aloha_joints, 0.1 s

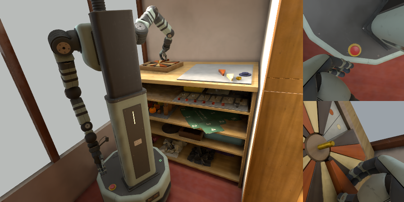R joints 131 42 -56 86 -49 1 -59, 397 -623 863, 5 -31 -95, 98 20 -1, 22, tips 13 20 105, 20 54 105, 5 56 106, -9 36 47. L joints 25 3 6 56 3 1 -5, -78 202 419, -92 0 -39, -39 -1 92, 81, tips 13 10 103, 18 -89 104, 3 -90 105, -11 -90 102. Torso joints 691. Base. Camera -874 279 1144, 80 -45 -40, -53 -84 -10
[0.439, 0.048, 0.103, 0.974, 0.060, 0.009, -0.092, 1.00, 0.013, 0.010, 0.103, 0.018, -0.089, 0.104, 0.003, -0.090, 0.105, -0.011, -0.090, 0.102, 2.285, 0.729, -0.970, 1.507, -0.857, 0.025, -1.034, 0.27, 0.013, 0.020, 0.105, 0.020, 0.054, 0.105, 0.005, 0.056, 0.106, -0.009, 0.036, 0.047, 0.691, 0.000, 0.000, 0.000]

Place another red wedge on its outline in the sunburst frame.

[0.439, 0.048, 0.103, 0.975, 0.061, 0.010, -0.092, 1.00, 0.013, 0.010, 0.103, 0.018, -0.089, 0.104, 0.003, -0.089, 0.105, -0.011, -0.090, 0.102, 2.288, 0.753, -0.962, 1.469, -0.872, -0.032, -1.000, 0.09, 0.013, 0.034, 0.101, 0.019, 0.049, 0.104, 0.005, 0.048, 0.103, -0.009, 0.036, 0.047, 0.691, 0.000, 0.000, 0.000]
